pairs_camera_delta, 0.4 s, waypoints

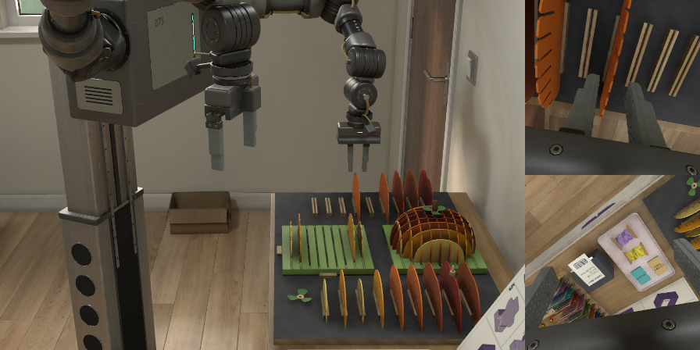R -47 -41 1238, 2 92 39, 42 -36 84, 110. L 256 -23 1974, 2 92 39, -100 1 3, 26. Base. Camera 888, -2 -92 -39

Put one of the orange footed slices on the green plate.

R: position x=+0 y=+0 z=+0 | L: position x=+0 y=+30 z=+12 grip=-10
